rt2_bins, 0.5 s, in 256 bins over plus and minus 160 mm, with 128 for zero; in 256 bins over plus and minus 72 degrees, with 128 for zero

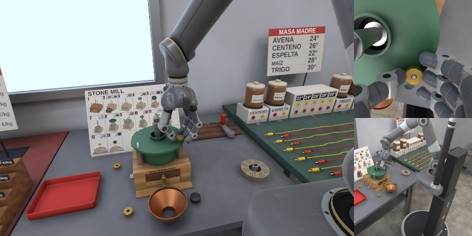R 490 234 184, 0 0 -100, 27 -96 0, 22, tips 0 -22 175, 30 17 176, 0 23 178, -30 17 176. Base. Camera -80 323 533, 89 -13 -44, -16 -99 -3

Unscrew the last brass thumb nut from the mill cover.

0 128 128 128 127 128 208 247 128 121 133 128 131 129 128 129 129 128 131 130 128 128 128
